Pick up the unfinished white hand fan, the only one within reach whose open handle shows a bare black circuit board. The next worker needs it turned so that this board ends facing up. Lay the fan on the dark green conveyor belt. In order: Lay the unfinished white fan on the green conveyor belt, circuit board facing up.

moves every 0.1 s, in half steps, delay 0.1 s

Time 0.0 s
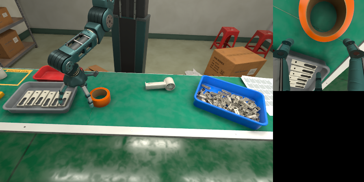C543 R435631375494600495491494401148t500416653i573542653m427542653e464553418

hold
R499496496498500500500
R496492491495500503500
R494482483489500507500
R492470471482500512500
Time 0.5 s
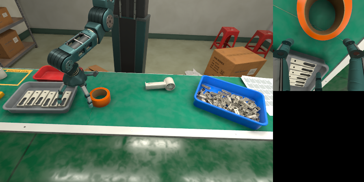C543 R434629373492599491491490401148t500416653i573542653m427542653e464554419

R499456459473500516500
R511444448468500522500
R532440444464500522500
R553440445464502520500
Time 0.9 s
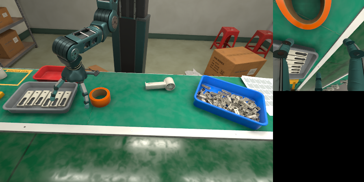C543 R438616360476591466495463407148t500416653i573542653m427542653e470557426

R573446451465502518500
R587454456466502514500
R597462466469504507500
R605468475470504503500
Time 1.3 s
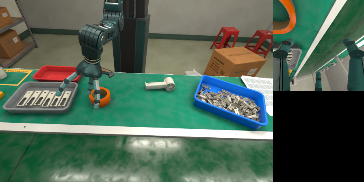C543 R457605351467577446496442419148t500416653i573542653m427542653e477559433

R610476486473504500500
R611480494475504497500
R613484503476502493500
R613490512479502490500
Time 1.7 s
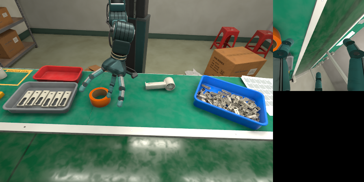C543 R479601350467568435493429430148t500416653i573542653m427542653e481560439

R611492520481504488500
R609494529482504485500
R607498540486504483500
R605502546488504482500
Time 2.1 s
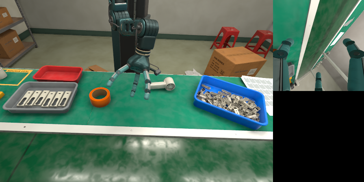C543 R506600358471562427482422441148t500416653i573542653m427542653e482560443

R602504551492502481500
R597504558493502479500
R592506565495504479500
R589508570497504478500
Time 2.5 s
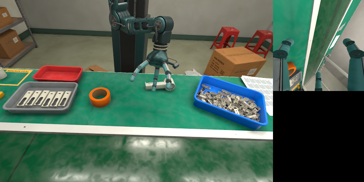C543 R525600370478562424470422445148t500416653i573542653m427542653e482560445

R584508575499502478500
R579508581503502477500
R575510586505502478500
R569510589507502478500
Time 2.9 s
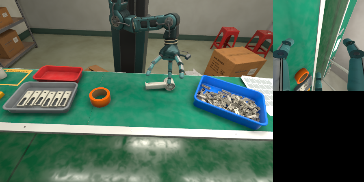C543 R542602388486565426457428445148t500416653i573542653m427542653e482560447

R564510592509502477500
R558510596511502477500
R552508593512502481500
R544508587513502483500
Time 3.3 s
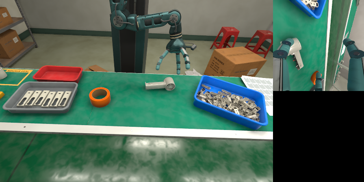C543 R556605411497573432444442441148t500416653i573542653m427542653e483560448

R535506574511502485500
R524504562510500488500
R516502544508500492500
R510502526507500494500
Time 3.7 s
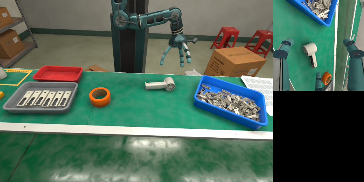C543 R561605422502577436440450438148t500416653i573542653m427542653e484560449

R505502513
hold
R500500500
hold
Rt500501500i499499500m501499500
Rt500505500i493496501m503498499
Rt500524506i478488506m503498500
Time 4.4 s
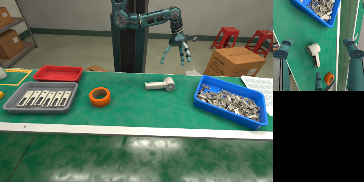C543 R562606424503578437439451437148t500417653i572541653m428542653e484560449

Rt500532507i478488505m505497500
Rt500532505i478488503m506496500
Rt500532501i478487501
Rt500524498i482490499
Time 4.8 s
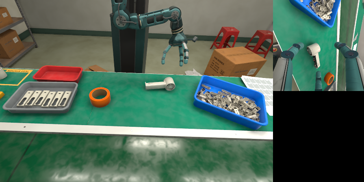C543 R562606424503578437439451437096t500456660i544525658m436537653e484560449

Rt500518497i486492498
Rt500512495i491495497
Rt500510495i493496497
Ri494497496
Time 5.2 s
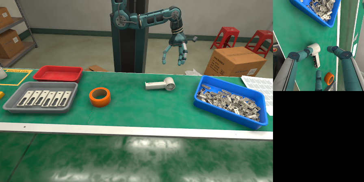C543 R562606424503578437439451437070t500477654i529517655m437537652e484560449

hold
hold
hold
R500506500
R500518500e500518500
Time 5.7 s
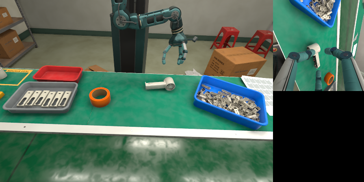C543 R562606424503578437439451437065t500480653i525514652m437537652e484560449

R500536500e500536500
R500546500e500544500
R500550500e498542500
R500546500e500540500
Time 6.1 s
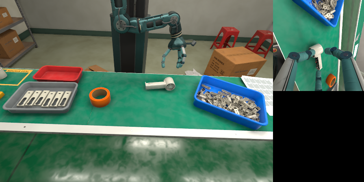C543 R562616424503578437439451437065t500480653i525514652m437537652e484568449

R498536500e500540500
R500520500e502536500
hold
hold
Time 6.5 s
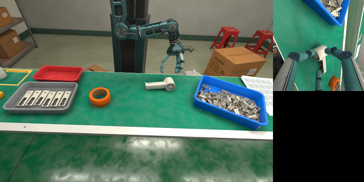C543 R561621424503578437439451437065t500480653i525514652m437537652e484575449

R500500500
hold
hold
R496500491
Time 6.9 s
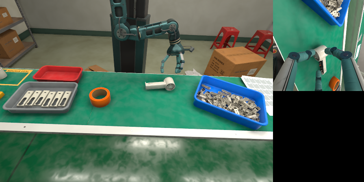C543 R562621424503578437439451437065t500480653i525514652m437537652e484575449

R494502481500502500500
R492516471500504500500
R492534465500504500500
R495546468
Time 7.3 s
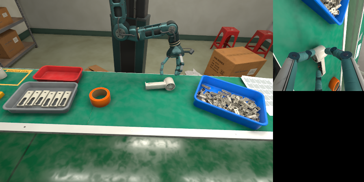C543 R560624418501578437438451438065t500480653i525514652m437537652e483575448

R497550478
R499542486
R500530492
R501516496
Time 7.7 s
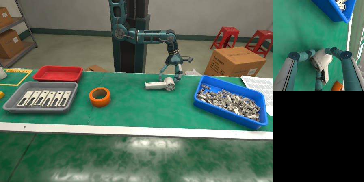C543 R560634415501578437438451439065t500480653i525515652m437537652e483575448

R500508498
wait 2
R500500500
hold
Rt500506500i494496500m508495500
Rm521488502
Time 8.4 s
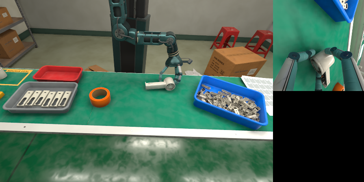C543 R560634415501578437438451439062t500482653i524514652m438536652e483575448

Rm521488502
Rm521488500
Rt500502499i495497500m521488499
Rt500503498i492495499
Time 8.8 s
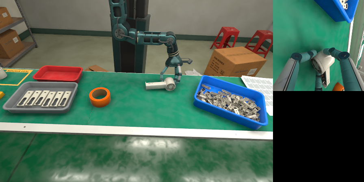C543 R560634415501578437438451439051t500485653i522513653m448530654e483575448

Rt500504497i489494497
Rt500506497i486492495
Rt500507497i484491493
Rt500508497i484491492
hold
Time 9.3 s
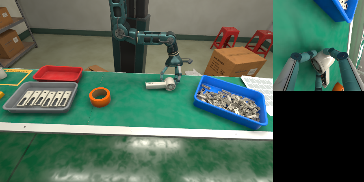C543 R560634415501578437438451439048t500486652i520511654m447530654e483575448

hold
R500492498
R501482494500500500500
R502468483498496502500
R505456468495490505500
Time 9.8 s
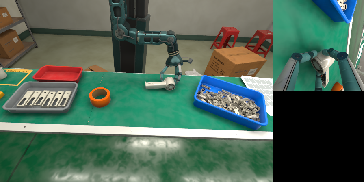C543 R560632414501578437439451438045t500488652i517510652m447531654e483575448

R507448447490484510500
R509442428487478517500
R509438412484472522500
R509436402483468526500
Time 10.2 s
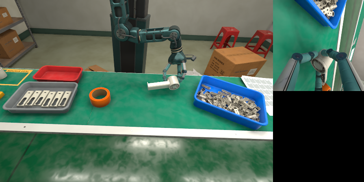C543 R562618398504572431456439434043t500489651i515509651m446531654e489574445

R506438398482466531500
R504440399481464535500
R500442400480460539500
R498442400479458542500
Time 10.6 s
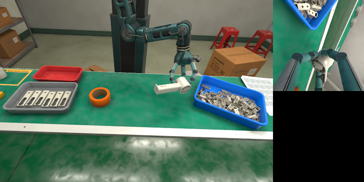C543 R563605376508563423491424436043t500489651i515509651m447531654e500571438

R495448403479454546500
R491454406481452551500
R485462407482450557500
R480472410483450561500
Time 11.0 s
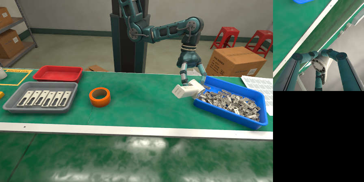C543 R562596357514556419534420450043t500489651i515509651m447531654e508567429

R473486416485450563500
R466498422486448565500
R455510426489448568500
R446522432493452569500
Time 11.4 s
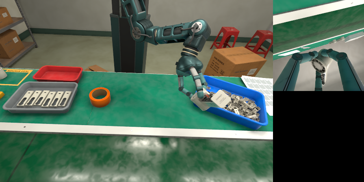C543 R556594339519556419581444481043t500489651i515509651m447531654e509565422

R437532438494456567500
R428538442496458564500
R417544451497460562500
R412546456501462559500
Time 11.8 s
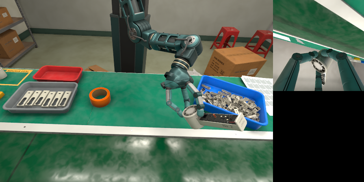C543 R541601325515562423599490512043t500489651i515509651m447531654e504566420

R406548464502466555500
R402546466502468553500
R402546475503470551500
R403544479504474546500
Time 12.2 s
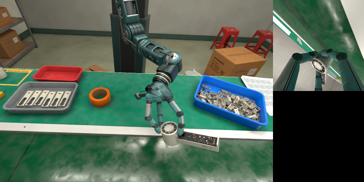C543 R520611316506569427588530536043t500489651i515509651m447531654e496568420

R413542485505478540500
R426538490504482534500
R444536496503488524500
R458532497502492516500
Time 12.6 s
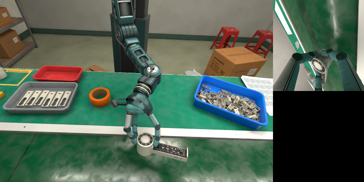C543 R501621313496572431569552551043t500489651i515509651m447531654e490569420

R477524497500496508500
R490516500501498504500
R498508500
hold
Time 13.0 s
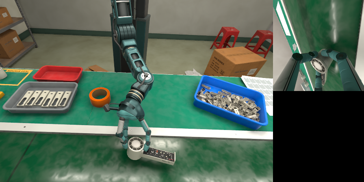C543 R497625312494572431565555553043t500489651i515509651m447531654e490569419

hold
hold
R500502500504500499500
R500508498510500498500
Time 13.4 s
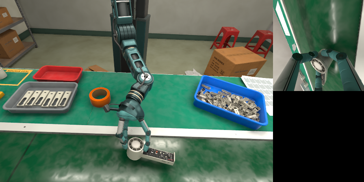C543 R497625312494573432565555553043t500489651i515509651m447531654e490569418

R499516496516502497500
R501522496522502497500
R502522498516500498500
R500516498
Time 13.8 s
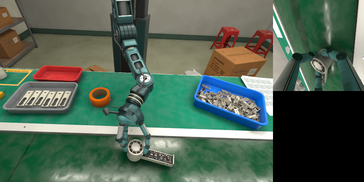C543 R497630312495581442566547559043t500489651i515509651m447531654e491566413

R498510500
R500504500
hold
hold
